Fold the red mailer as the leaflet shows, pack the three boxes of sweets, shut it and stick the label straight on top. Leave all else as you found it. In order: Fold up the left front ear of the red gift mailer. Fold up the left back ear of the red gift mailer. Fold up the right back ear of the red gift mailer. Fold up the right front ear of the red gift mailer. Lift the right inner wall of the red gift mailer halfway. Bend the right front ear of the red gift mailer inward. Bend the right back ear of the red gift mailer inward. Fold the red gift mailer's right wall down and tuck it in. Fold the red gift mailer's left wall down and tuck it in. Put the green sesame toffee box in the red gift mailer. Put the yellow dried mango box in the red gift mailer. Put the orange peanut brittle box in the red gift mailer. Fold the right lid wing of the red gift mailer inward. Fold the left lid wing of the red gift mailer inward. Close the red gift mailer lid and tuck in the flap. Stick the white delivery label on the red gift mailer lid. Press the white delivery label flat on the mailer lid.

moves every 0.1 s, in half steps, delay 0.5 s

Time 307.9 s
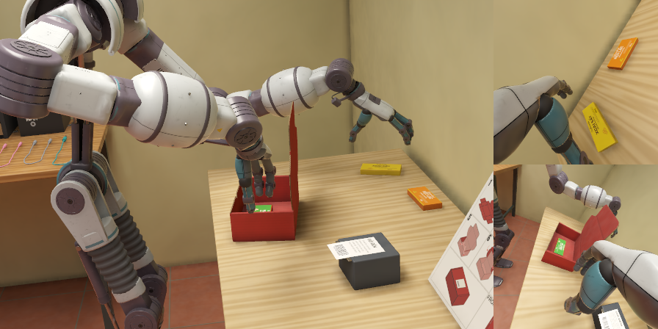C520 R491660622501600500533500594068t521514653i530602655m506602655e397562544 L592680763507597525404499529119t521528644i530356645m506355646e459654796

hold
hold
L502500500
L504502497
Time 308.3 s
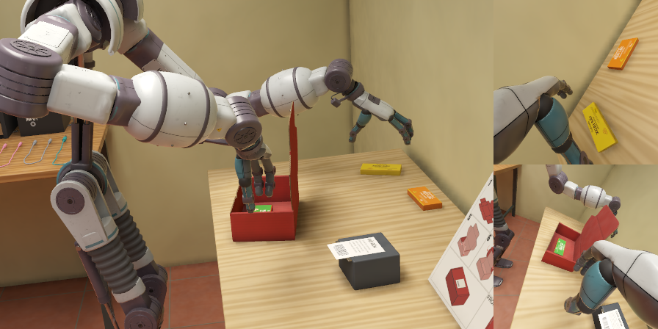C520 R491660622501600500533500594068t521514653i530602655m506602655e397562544 L592680763508597524404500529119t521528644i530356645m506355646e459654796

hold
L500500500
hold
hold
L502540500
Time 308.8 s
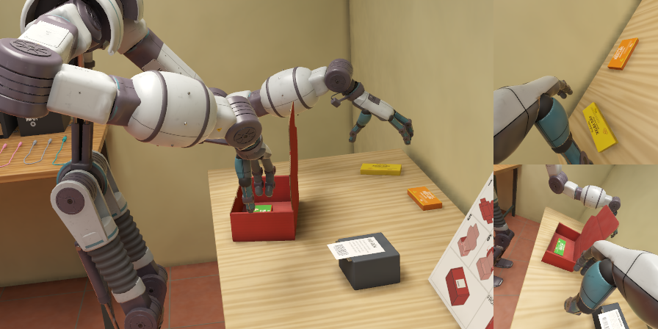C520 R491660622501600500533500594068t521514653i530602655m506602655e397562544 L592680763508597524404500529119t521528644i530356645m506355646e459654796

L502582498t500498501i500501501m500502501
L500602498t500495503i500505503m500505503
L502590500m500505504
L500564500i500504503m500504503
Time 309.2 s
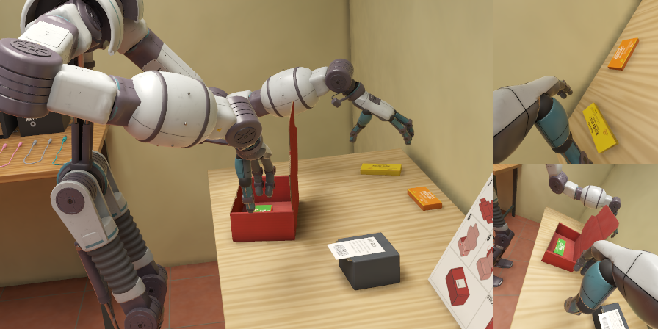C520 R491660622501600500533500594068t521514653i530602655m506602655e397562544 L592680762508597524404500529119t521528644i530356645m506355646e459654796

L498538500t500498501i500502502
L500514500
Lt500500499i500502500m500502500
Lt500495501i500505502m500503501
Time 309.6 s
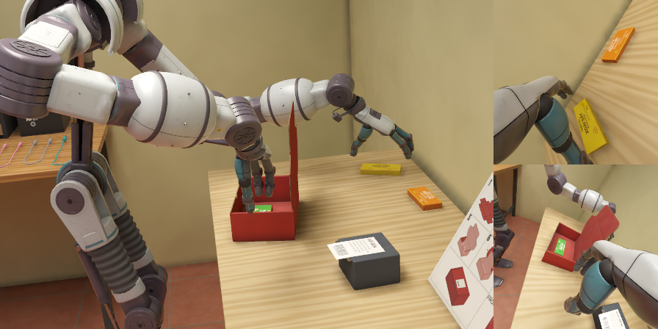C520 R491660622500600500533500594068t521514653i530602655m506602655e397562544 L592694762507597525404500529119t521526645i530358646m506357647e457656794

Lt501500500i501503502m500502501
Lt500498502i501504503m500504503
Lt500499502i501505503m500504503
Lt500497503i501507504m500504503
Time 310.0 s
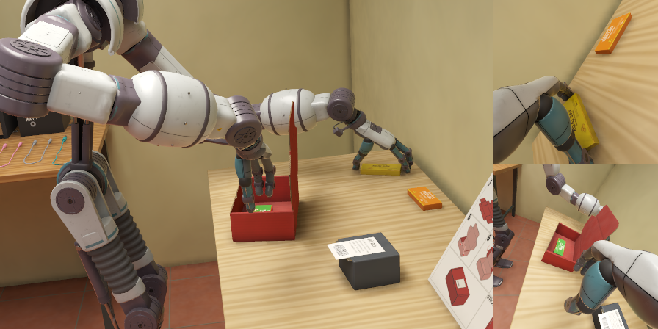C520 R491660622501600500533500594068t521514653i530602655m506602655e397562544 L593703762508597524404500529119t521522647i529362649m506361650e456657793

Lt500496503i500508504m500505502
Lt500495502i500508503m500506501
Lt500497501i500509503m500506501
Li500503501m500504500
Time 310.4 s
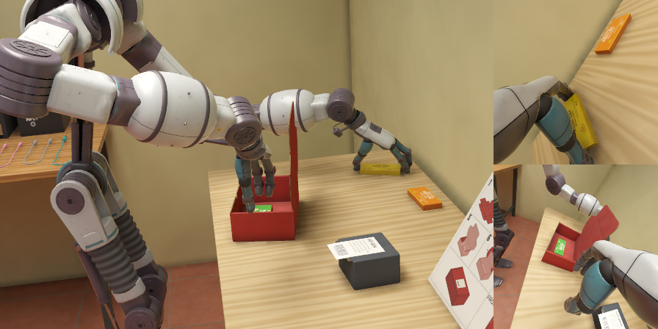C520 R491660622501600500533500594068t521514653i530602655m506602655e397562544 L593703762508597524404501529119t522521648i529363650m506364651e455657793

Lm500505500
Lm500505500
L498506502i501502501m500506500
Lt500493503i501504502m500502501
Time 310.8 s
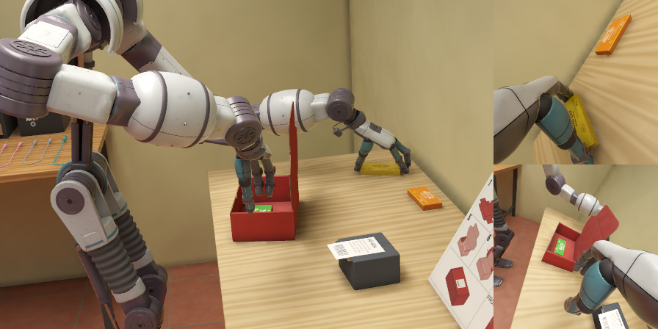C520 R491660622501600500533500594068t521514653i530602655m506602655e397562544 L593702762509597524404501529119t521518650i529367652m506369654e455657793

Lt500490503i501506502m500502501
Lt500489504i501507503
Lt500488503i500507502m500505500
hold
Lt501490503i500505502m500504500
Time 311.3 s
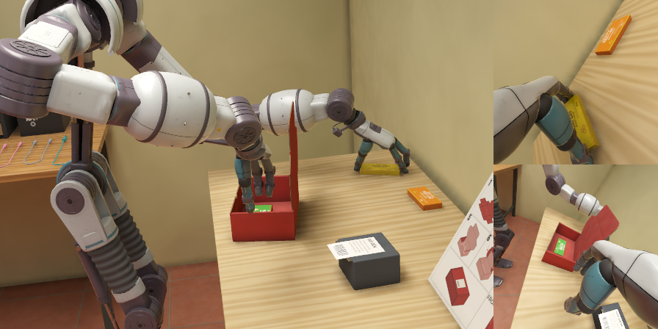C520 R491660622501600500533500594068t521514653i530602655m506602655e397562544 L593703762509597524404502529119t521519650i529368653m506375654e455658793

hold
hold
L500462502502502502500
L500416502500504502500
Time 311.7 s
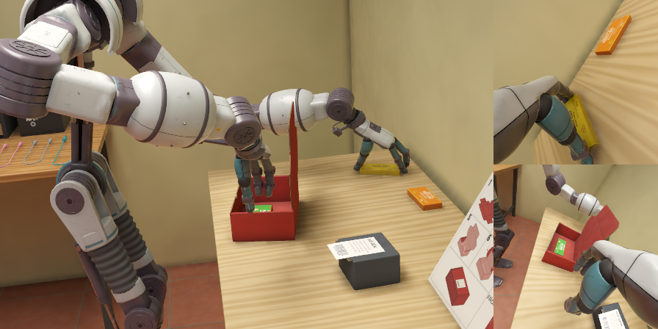C520 R491660622501600500533500594068t521514653i530602655m506602655e397562544 L592702762509597524404501529119t521519649i529369653m506374654e455657793

L500386502500512500500t500489504i500506501m500507500
L486392502500522502500t500494502i500504501
L454418502500526502500t499494502i500503500
L422444505500528502500t499500500i501495498
L412476505498524502500t500500499i501495498m500504500
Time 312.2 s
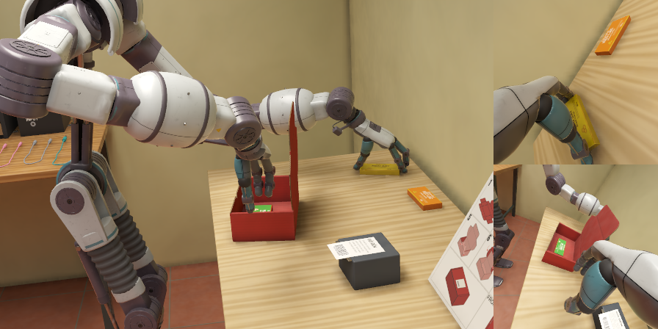C520 R491660622500600500533500594068t521514653i530602655m506602655e397562544 L592700762508597525405500530119t522517650i529371654m506374654e455657793

L448490503498514502500m500505500
Lt500498499i500495498m500505500
Lt500496500i500495498m500505501
Lt500495500i500495498m500505500
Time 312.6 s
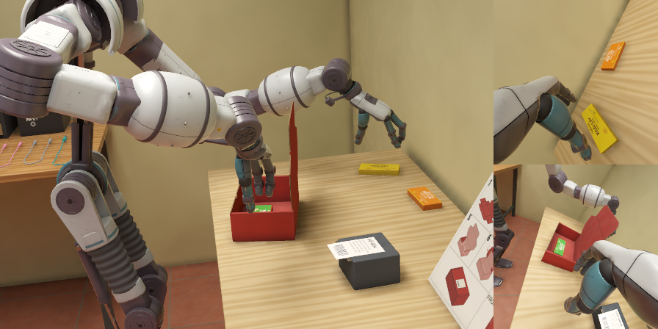C520 R491660622501600500533500594068t521514653i530602655m506602655e397562544 L588678762512596524410501543103t522505654i529382657m506381654e456654801

Lt500495500i500490497m500505500
Lt500496500m500505500
Lt500496500m500505500
Lt500496500m500505500
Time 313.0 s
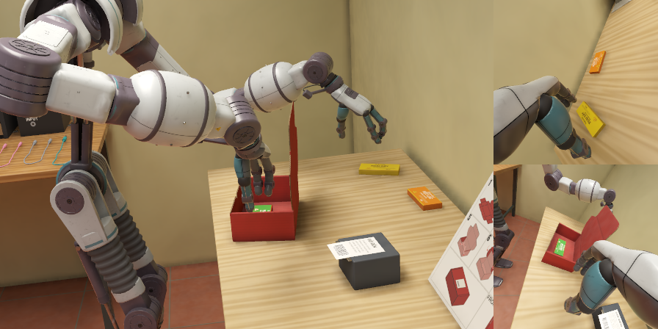C520 R491659622501600500533500594068t521514653i530602655m506602655e397562544 L576674763514597522415501553100t522504653i530382657m506386654e449656809

Lt500496500m500505500
Lt500496500m500505500
Lt500496500m500505500
Lt500496500m500505500
